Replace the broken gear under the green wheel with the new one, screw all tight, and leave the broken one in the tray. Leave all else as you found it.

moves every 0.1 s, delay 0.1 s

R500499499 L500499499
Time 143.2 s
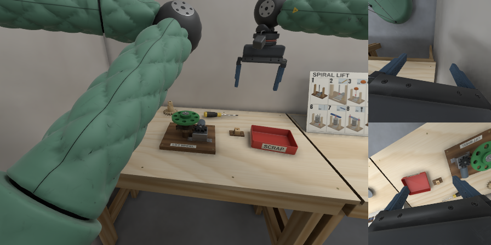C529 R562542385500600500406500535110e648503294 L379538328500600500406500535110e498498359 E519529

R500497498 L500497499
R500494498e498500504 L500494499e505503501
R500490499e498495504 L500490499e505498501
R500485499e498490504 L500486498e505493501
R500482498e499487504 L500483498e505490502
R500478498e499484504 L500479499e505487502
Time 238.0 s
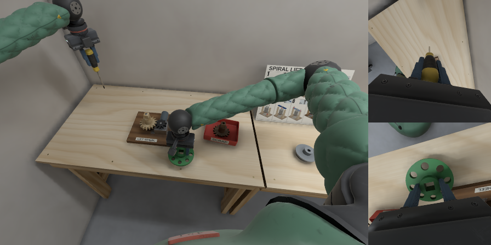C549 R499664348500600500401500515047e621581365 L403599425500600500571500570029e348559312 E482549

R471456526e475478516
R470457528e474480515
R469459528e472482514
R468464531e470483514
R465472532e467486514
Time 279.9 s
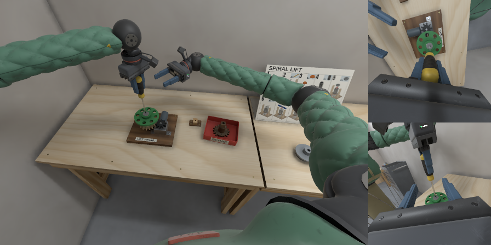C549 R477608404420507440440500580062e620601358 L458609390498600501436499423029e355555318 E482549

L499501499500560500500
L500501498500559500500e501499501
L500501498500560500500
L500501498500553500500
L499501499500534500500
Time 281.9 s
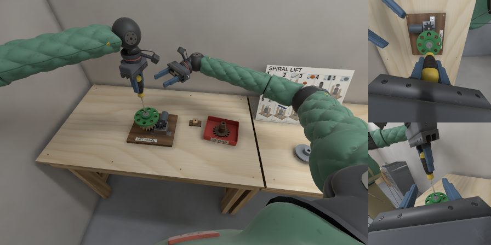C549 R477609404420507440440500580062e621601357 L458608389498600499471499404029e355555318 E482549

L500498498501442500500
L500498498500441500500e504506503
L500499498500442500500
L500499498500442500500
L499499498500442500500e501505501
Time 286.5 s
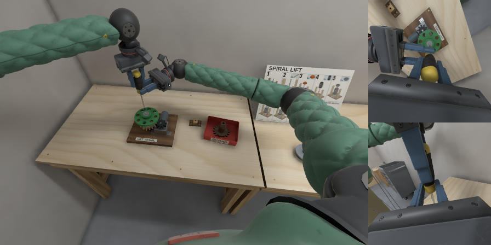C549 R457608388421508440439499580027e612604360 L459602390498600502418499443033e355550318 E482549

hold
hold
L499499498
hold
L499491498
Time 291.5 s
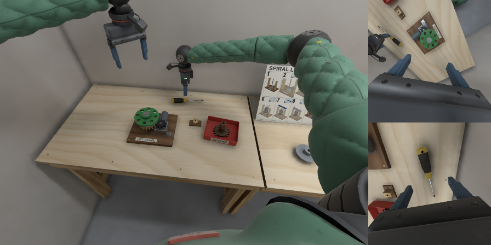C549 R507653447501600500496500600090e605561375 L459578389498600502418499443090e356538318 E482549

R498466499
R499482499
hold
hold
hold
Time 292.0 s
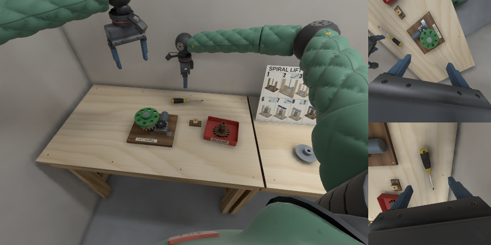C550 R507642448501600499496501600090e607555375 L459579389498600501418499443090e356538318 E482549

hold
hold
hold
hold
hold
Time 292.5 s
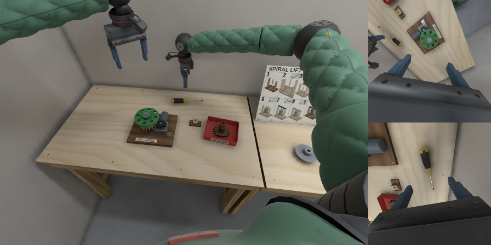C550 R507642448501600499496501600090e607555375 L459579389498600501418499443090e356538318 E482549

hold
hold
hold
hold
hold
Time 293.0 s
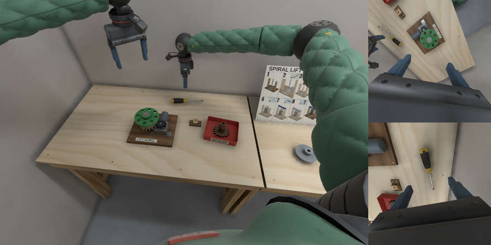C550 R507642448501600499496501600090e607555375 L459579389498600501418499443090e356538318 E482549

done
